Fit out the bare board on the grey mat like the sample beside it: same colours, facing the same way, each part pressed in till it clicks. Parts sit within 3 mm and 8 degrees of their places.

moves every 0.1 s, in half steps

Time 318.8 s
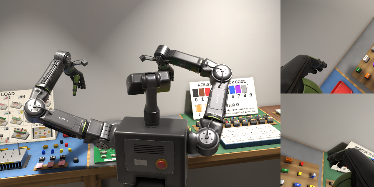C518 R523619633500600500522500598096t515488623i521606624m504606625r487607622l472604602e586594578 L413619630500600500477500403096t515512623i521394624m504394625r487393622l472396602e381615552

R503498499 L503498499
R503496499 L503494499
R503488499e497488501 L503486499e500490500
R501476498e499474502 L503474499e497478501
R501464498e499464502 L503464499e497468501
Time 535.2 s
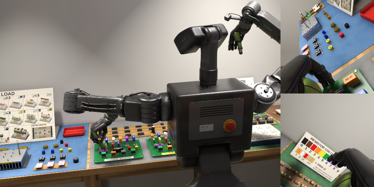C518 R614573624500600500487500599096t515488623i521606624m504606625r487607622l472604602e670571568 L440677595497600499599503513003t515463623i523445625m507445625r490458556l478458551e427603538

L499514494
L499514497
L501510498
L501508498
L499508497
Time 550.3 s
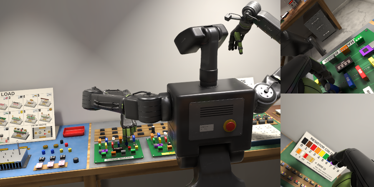C518 R614573624500600500487500599096t515488623i521606624m504606625r487607622l472604602e670571568 L474678599501600498485502599009t515466624i524443625m506441625r490457556l478459551e441609563

L497512498t502481493i498510496
Lt503479492i497511496m500510495
hold
hold
L499510497500496500500t503476490i498513495m499512494
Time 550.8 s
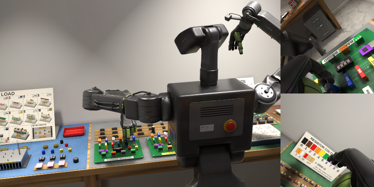C518 R615574624500600500487500599096t515488623i521606624m504606625r487607622l472604602e670571568 L473679599501600498485502599009t516466624i523442625m507441624r490457556l478459551e441610563

L498512496500494500500t503473488i497515494m499514493
L498512496500504500500t503472488
L497512498499514502500t503473488
L497514498499508502500e508498510
L497516498500496500500
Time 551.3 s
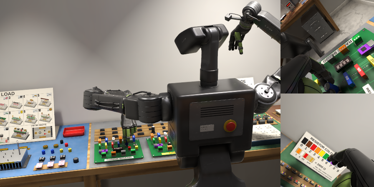C518 R615574624500600500487500599096t515488623i521606624m504606625r487607622l472604602e670571568 L474679599501600497488503599008t516465623i523442625m506441624r490457556l478459551e442609564

L495518497
L495518497
L495518497
L497520498
hold
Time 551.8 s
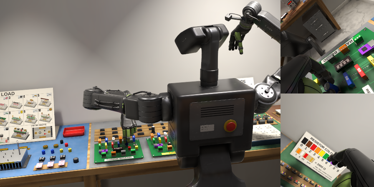C518 R615574624500600500487500599096t515488623i521606624m504606625r487607622l472604602e670571568 L474679599501600498486502599008t516465623i523442625m507441624r490457556l478459551e442609563

hold
hold
hold
L498506496t502479492i498511496m499511496
L499498497t501493498i499504499m500504499
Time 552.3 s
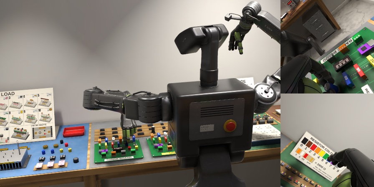C518 R615574624500600500487500599096t515488623i521606624m504606625r487607622l472604602e670571568 L473680599501600498486502599008t516465623i523442625m506441624r490457556l478459551e442609563

L499494497t500501500i500499500m500499500
L499492497t500503500i500497500m500497500
L499490497t500504500i500495500m500495500
L502486497500498500500t500505500i500493499m500494500r500501502l500500503
L503478499500492500500i500495499m500497500r500502506l500501503
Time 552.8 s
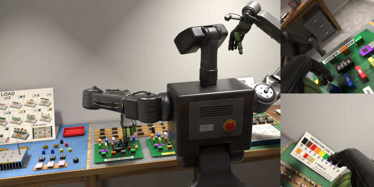C518 R614573624500600500487500599096t515488623i521606624m504606625r487607622l472604602e670571568 L474678599501600497485503599021t515471624i524435625m506434625r490458557l478459552e441609563

L506472506500484500500i500498500r500501504l501502506
L513476513500466500500l500501503
L520486520500450500500r500500502l500500503
L526494526500436500500t500500501l500500502e498502496
L531494530501426498500r500500502e492500490
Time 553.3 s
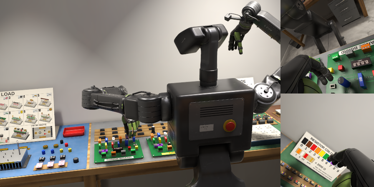C518 R614574624500600500487500599096t515488623i521606624m504606625r487607622l472604602e670571568 L479674605502600498444503583023t515472624i524434625m506434625r490459562l478460558e441608562

L532496531501422498500r500500502l500500502e488502485
L531498533501420498500e487504484
L531498533500420500500r500500502
L533498534500420500500l501501501
L534498532501422498500r500501501
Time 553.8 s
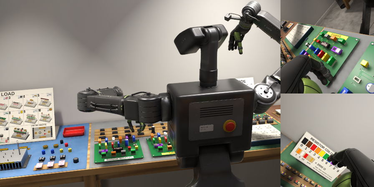C518 R614573624500600500487500599096t515488623i521606624m504606625r487607622l472604602e670571568 L488673615503600499402503521023t515472625i524434625m506434625r490459565l479461560e437609557

L532500531503422499500r500501501e481492471
L532500531503420499500e485486478
L531498533503420499500e489486483
L531498530503428499500e494478494
L528498526503436499500e504466505
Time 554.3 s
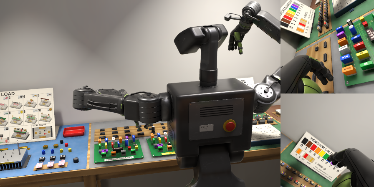C518 R614574624500600500487500599096t515488623i521606624m504606625r487607622l472604602e670571568 L495673623503600502410503457023t515472625i524434625m506434625r490460566l479461560e434605552

L525498524502440501500e511460517
L523496523502446501500e515462522
L521500519501450498500e511490517
L521498519501448498500e509516515
Re499502502 L522498522500442500500e511542519
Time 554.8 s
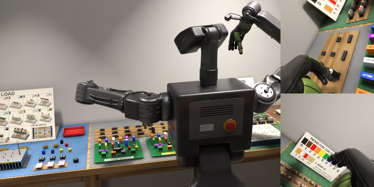C518 R614574624500600500487500599096t515488623i521606624m504606625r487607622l472604602e670571568 L502673630501600503446503416023t515472625i524434625m506434625r490460566l479461560e436600556

L523498527501436498500e520558525
L522498529503436499500
L526498526503438499500
L523498523503446499500
L518498517503456499500
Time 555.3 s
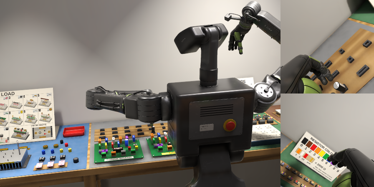C518 R614574624500600500487500599096t515488623i521606624m504606625r487607622l472604602e670571568 L509674637500600504498504400023t515472625i524434625m506434625r490460566l479461560e444610566

L511500509500470500500
L506502506500482500500
L502502501500490500500
hold
L498498499
hold
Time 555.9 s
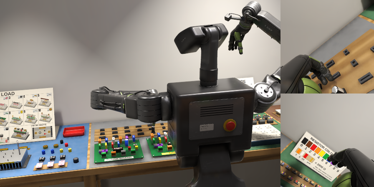C518 R614574624500600500487500599096t515488623i521606624m504606625r487607622l472604602e670571568 L510674639500600504511504401023t515472625i524434625m506434625r490460566l479461560e449612570

hold
L499506497
L499516497
L499522497
L499522497
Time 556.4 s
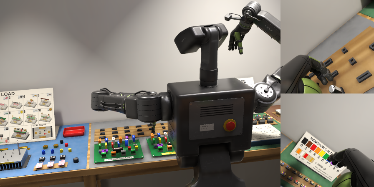C518 R614574624500600500487500599096t515488623i521606624m504606625r487607622l472604602e670571568 L510678639500600504511504401023t515472625i524434625m506434625r490460566l479461560e449614570

L499518497
L498512499
L499506497
L499502497
hold
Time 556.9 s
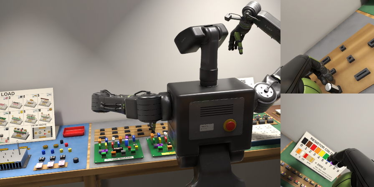C518 R614574624500600500487500599096t515488623i521606624m504606625r487607622l472604602e670571568 L510681638500600504511504401023t515472625i524434625m506434625r490460566l479461560e450616570

hold
Lt500497500i500503500m500502500
Lt500494500i500505500m500504500
Li500505500m500504501
Lt500494500i500506500m500504501
Lt500495500i500506500m500505500
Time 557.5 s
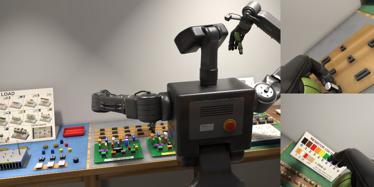C518 R614574624500600500487500599096t515488623i521606624m504606625r487607622l472604602e670571568 L510681638500600504511504401013t515467625i524439626m506438626r490460566l479461560e450616570

Lt500500499i500501499m500506499
Lt500492497i499504498m500503498l500500499
Lt501482494i499507497m500506497r500500498l500500498
Lt502477492i498509497m499507496r500500497l501500497
L499490497t502482494e501490503
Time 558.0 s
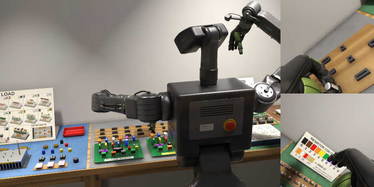C518 R614574624500600500487500599096t515488623i521606624m504606625r487607622l472604602e670571568 L510681639500600504511504401010t515465624i524441625m506440625r490460564l479461558e450616570

L499478497r500500497l501500497e503480507
L499462497r500500497e498476503
L498446496500504500500l500500497e492472497
L492444487500524500500t502482494r500500497e474472478
L484458477499550502500e455476456
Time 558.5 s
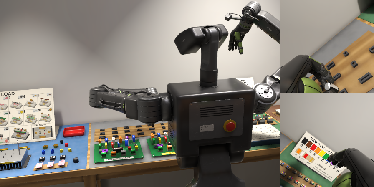C518 R615573624500600500487500599096t515488623i521606624m504606625r487607622l472604602e670571568 L510670638500600504503504400009t515465624i523441625m506440625r491460560l479461554e446609568

L479478470498568499500t502480493i499510497m500509496r499499497l500499498e450480445
L476486467498574499500t502479492i498511496m500510496e453476445
L477494466500574500500t503477491i498512496m500511495e465472458
Re496500502 L482496469500568500500r500499499l500499499e478478469
L484496473500562500500
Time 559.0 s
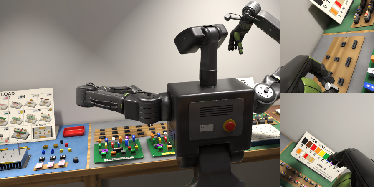C518 R614573624500600500487500599096t515488623i521606624m504606625r487607622l472604602e670571568 L504667629502600503442504419009t515465624i524442625m506440625r490459557l479460552e436603556

L483498475500562500500r500499499l500499499
L482498473498564499500e491528485
L482498469499568497500e497546491
L478498464501576498500r500498499l500499500e503536502
L476498463500582500500
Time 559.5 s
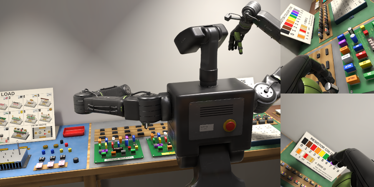C518 R614574624500600500487500599096t515488623i521606624m504606625r487607622l472604602e670571568 L499667622504600502406504467009t515465624i524442625m506440625r490458556l478459551e434609553

L479498462500582500500
L481498463500582500500
L478500464500584500500
L478498464500584500500e529498540
L478498464499584502500e528486538
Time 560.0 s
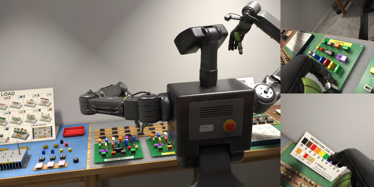C518 R614573624500600500487500599096t515488623i521606624m504606625r487607622l472604602e670571568 L493667613505600499410505543009t515465624i524442625m506440625r490457556l478458551e439612560

L477498466501582503500e528486538
L477502466501582503500e525492531
L479504467501578503500e521498523
L480508468499570504500e517498518
L483514472499560504500e513488516
